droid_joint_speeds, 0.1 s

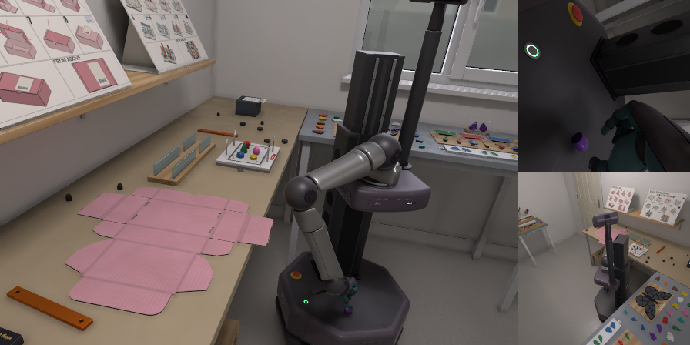R joints 66 103 15 97 137 -37 -13, 145 -40 311, 12 53 -84, -97 23 0, 22, tips 15 21 124, 15 73 125, 6 43 74, -10 40 66, -21 39 59. Torso joints 473. Base. Camera 1094 -615 1294, -89 17 -42, 16 98 7

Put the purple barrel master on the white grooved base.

[0.17, 0.30, 0.06, -0.43, 0.00, -0.32, -0.44, 0.81, 0.000, 0.032, -0.012, 0.000, -0.031, -0.012, 0.000, 0.000, 0.000, 0.000, 0.000, 0.000, 0.000, 0.000, 0.000, 0.000, 0.000, 0.000, 0.00]
